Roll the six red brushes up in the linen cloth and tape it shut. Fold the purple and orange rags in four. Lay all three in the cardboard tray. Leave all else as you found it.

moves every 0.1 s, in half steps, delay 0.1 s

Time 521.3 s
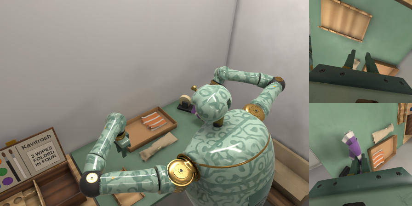C540 R564736521453582469431443455007e659698524 L457740440500600500434500575031e445691369

R437478465504500493500e438460540
R438480468505500494500
R436482471505500496500
R433486476505500496500
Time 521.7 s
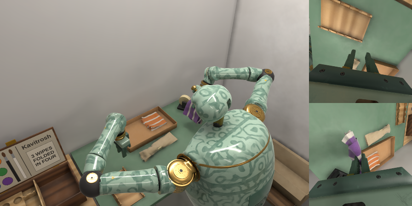C540 R550732514457586471429448453007e644690532 L457740440500600500434500575031e445691369

R431488480
R429492485502502496500
R428496492502502496500
R427498493502500496500
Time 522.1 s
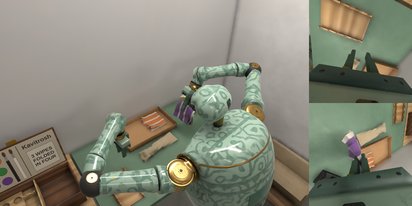C540 R535730510460588473427452452007e626683536 L457740440500600500434500575031e445691369

R427498493503500499500
R426498495503500499500e421478499
R428498496504500497500
R428498496
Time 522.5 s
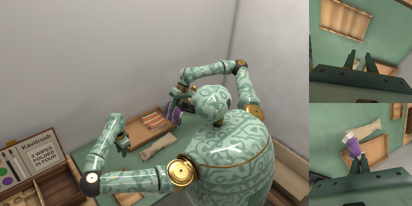C540 R518730508462589474426455451007e608679536 L457740440500600500434500575031e445691369

R426498495504500497500
R425500497
R425500497501502498500
R427498498502502496500
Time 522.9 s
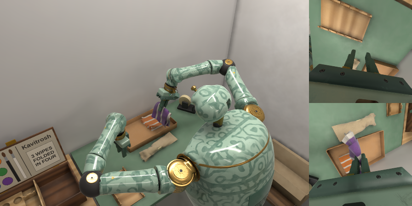C540 R502730507465590476425457450007e591678533 L457740440500600500434500575031e445691369

R426498495504500497500
R426498495
R425500497503500499500
R426500495504502497500
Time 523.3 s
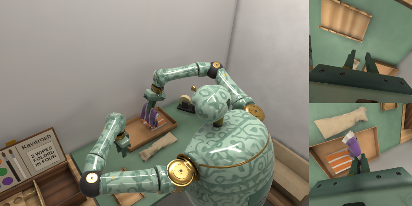C540 R486730506467592477424460449007e574679526 L457740440500600500434500575031e445691369

R429502494504500497500
R440502494503500499500
R452504493
R459504492
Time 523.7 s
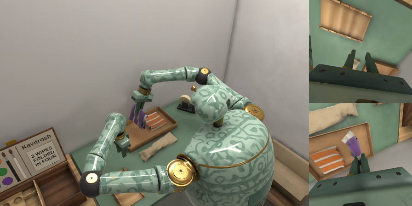C540 R471731504469593478423462449007e560682516 L457740440500600500434500575031e445691369

R463506492
R463506492
R464506490
R463506489e461526455
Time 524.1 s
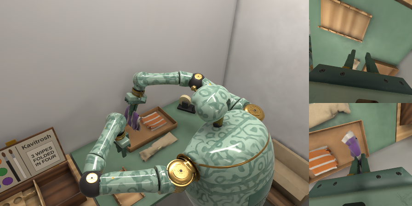C540 R463732501469593479423462449007e551686508 L457740440500600500434500575031e445691369

R463508489502500501500e458530446
R465510489e458528438
R470512489e459520427
R479516493
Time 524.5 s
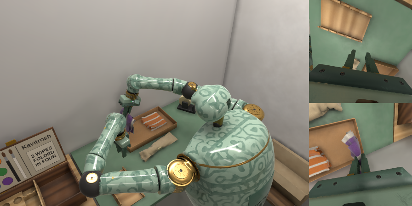C540 R455734499469593478423462449007e542691494 L457740440500600500434500575031e445691369

R488518496
R495522497
R496524500
R496524498e503512506
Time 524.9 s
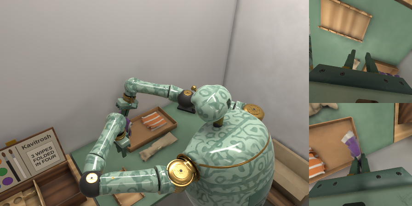C540 R453739498469593479423462449007e538695487 L457740440500600500434500575031e445691369

R497522496e506512510
R500512500e504508505
Re503502499
hold
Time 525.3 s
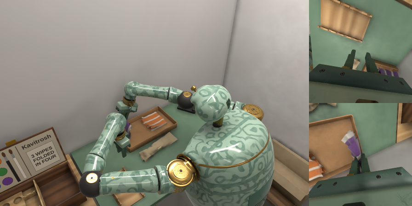C540 R452743498469593479423462449007e539696489 L457740440500600500434500575031e445691369

hold
R500500500
hold
hold
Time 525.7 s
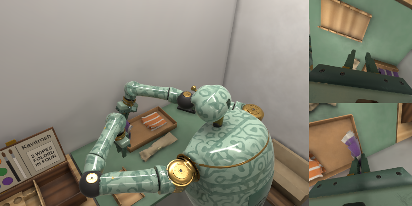C540 R452743498469593479423462449007e538696488 L457740440500600500434500575031e445691369

hold
hold
hold
hold
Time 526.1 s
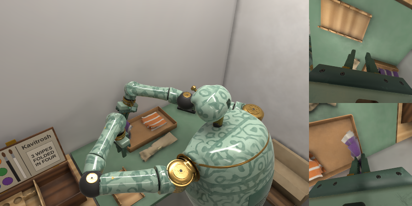C540 R452743498469593479423462449007e538696488 L457740440500600500434500575031e445691369

hold
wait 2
R502500501e510500516
R507506508498500504500e531502566
R516512513494500508500e549506596
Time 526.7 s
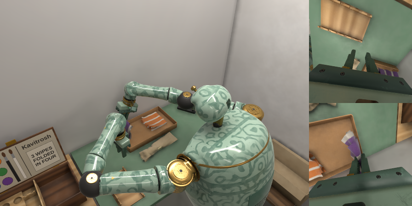C540 R452744498468593479423462449007e541697494 L457740440500600500434500575031e444692369

R523512517492500511500e552508590
R524516515492500511500
R522516514493500510500
R520518513494500508500
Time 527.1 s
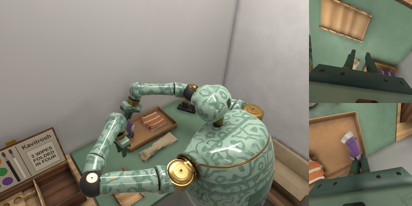C540 R456747501461589475426454451007e551699510 L457740440500600500434500575031e445691369

R522518514494500508500
R521518516495500509500
R519518515496500507500
R519518512495498506500
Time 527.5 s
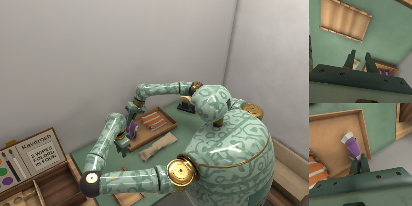C540 R461751505456585472429447453007e558703518 L457740440500600500434500575031e445691369

R517520511
R515520510
R513518509
R512520506
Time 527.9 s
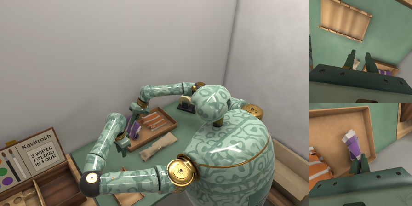C540 R464756507454583469431445454007e562706522 L457740440500600500434500575031e445691369

R511520508500498500500
R511518508
R511518506
R511520506501500498500
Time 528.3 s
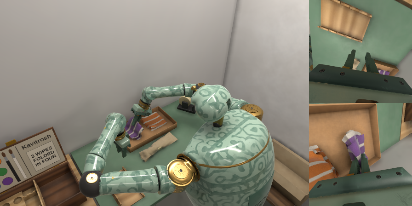C540 R466761509454583469431445453007e564709523 L457740440500600500434500575031e445691369

R510518507502500496500
R508518506505500496500
R507518504505500496500
R507516504503500495500
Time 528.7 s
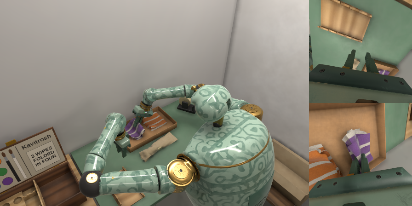C540 R468765510457585470430447452007e564710523 L457740440500600500434500575031e445691369

R507516504503500495500
R507516504505500496500
R505510503
R503502499501500498500
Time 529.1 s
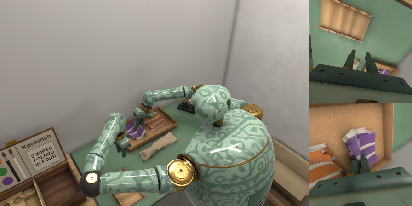C540 R469768511459587473428451451007e564711522 L457740440500600500434500575031e445691369

hold
hold
R496488498501500498500
R492476494
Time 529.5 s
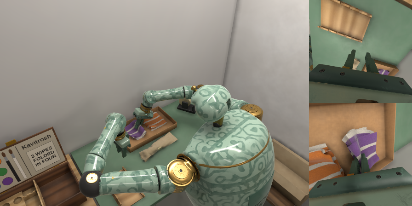C540 R469768511460587473428452451007e563711522 L457740440500600500434500575031e445691369

R489470490501500498500
R491470491502500496500
R492472494
R490474493503500499500
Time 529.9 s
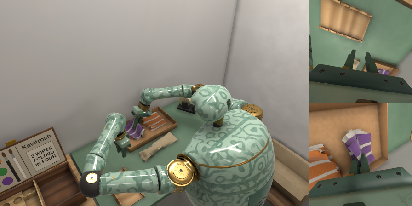C540 R467762510462589473427453450007e560707520 L457740440500600500434500575031e445691369

R489472490503500499500e483476489
R489472490502500496500
R488474489502500496500
R488476489502500496500
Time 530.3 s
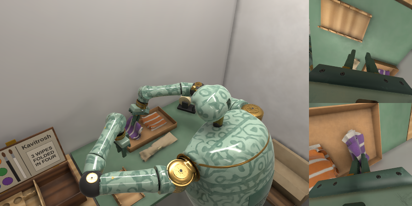C540 R465757508463590475426455450007e557703517 L457740440500600500434500575031e445691369

R486476488504502497500
R486474488504502497500
R487476486
R484478487502500496500
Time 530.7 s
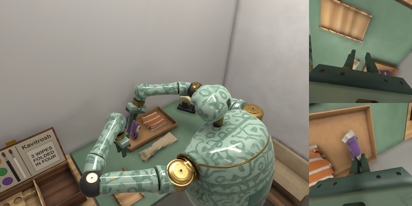C540 R461752505465591477424458450007e552700512 L457740440500600500434500575031e445691369

R483484489
R482488486502500496500
R482492486
R481494485503502499500
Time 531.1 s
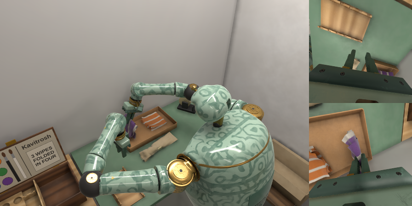C540 R458748503467592478423460449007e547698505 L457740440500600500434500575031e445691369

R481494485504502497500
R482494486
R489496490
hold
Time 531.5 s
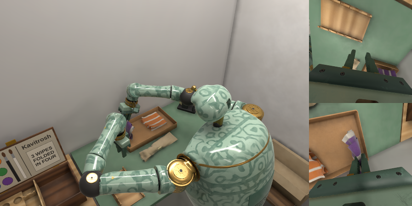C540 R454748500469593479423462449007e542698495 L457740440500600500434500575031e445691369

hold
hold
R501498498
hold
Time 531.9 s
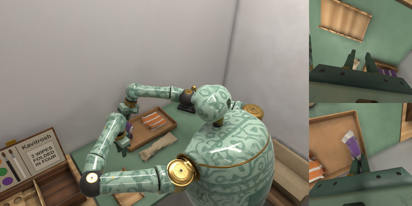C540 R453748500468593479423462449007e542698495 L457740440500600500434500575031e445691369

hold
hold
hold
hold
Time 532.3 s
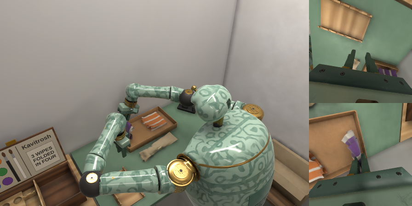C540 R453748500468593479423462449007e542698496 L457740440500600500434500575031e445691369

hold
hold
hold
hold
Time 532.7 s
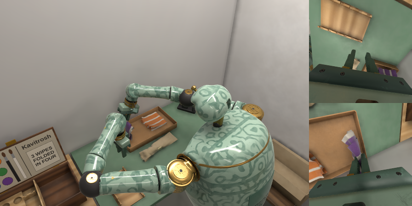C540 R453748500468593479423462449007e542698496 L457740440500600500434500575031e445691369

hold
hold
hold
hold
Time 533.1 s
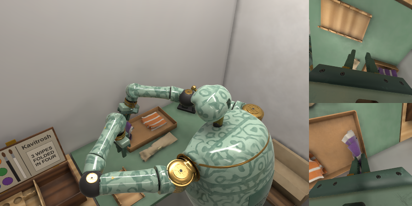C540 R453748500468593479423462449007e542698496 L457740440500600500434500575031e445691369

hold
hold
hold
hold
